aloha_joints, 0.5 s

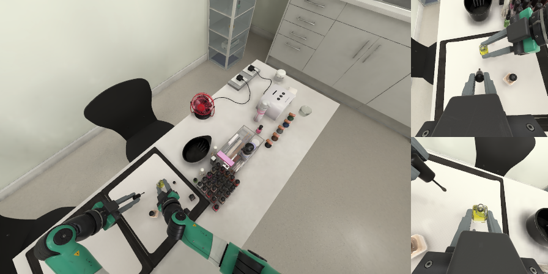R joints -46 24 56 -35 -37 29, 437 138 49, 73 26 -63, 50 -83 23, 29. L joints 25 15 99 -145 101 105, 399 233 124, 37 -45 -82, -86 -50 -11, 17. Torso joints 286. Base. Camera 261 -18 763, 44 -13 -89, -28 -96 0
[0.431, 0.267, 1.720, -2.535, 1.768, 1.826, 0.21, -0.812, 0.411, 0.979, -0.616, -0.651, 0.514, 0.37, 0.286, 0.000, 0.000, 0.000]

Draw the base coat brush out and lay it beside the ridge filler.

[0.654, 0.070, 1.735, -2.326, 1.598, 0.587, 0.00, -0.739, 0.081, 1.444, -0.180, -0.663, 0.217, 0.00, 0.286, 0.000, 0.000, 0.000]
